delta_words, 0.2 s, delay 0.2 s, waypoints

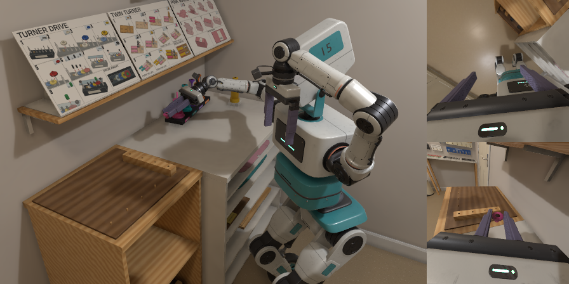R -206 686 1535, -74 37 -56, -61 -1 79, 33. L 207 525 1032, 0 100 0, -34 0 94, 128. Base. Camera 876, 0 48 88, 100 0 0

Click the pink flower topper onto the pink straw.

R right 26 up 34 away 60 cw 17 close 11 L down 1 tipaway 0 B500500500
